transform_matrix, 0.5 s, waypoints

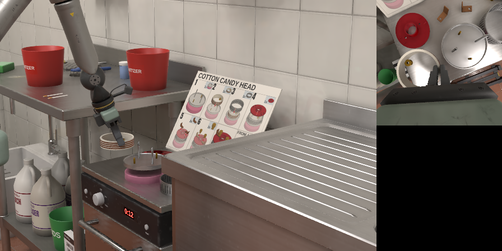R 500 -60 100, 33 -11 -94, -31 -95 0, 6. Base. Camera -477 -1713 661, 58 77 -26, 80 -60 -1
matrix: 0.890 -0.310 0.334 0.500 -0.292 -0.951 -0.105 -0.060 0.350 -0.004 -0.937 0.100; gripper: 0.006
base: 0.000 0.000 0.000

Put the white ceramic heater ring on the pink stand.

matrix: 0.722 -0.642 0.256 0.494 -0.603 -0.766 -0.221 -0.136 0.338 0.006 -0.941 0.156; gripper: 0.000
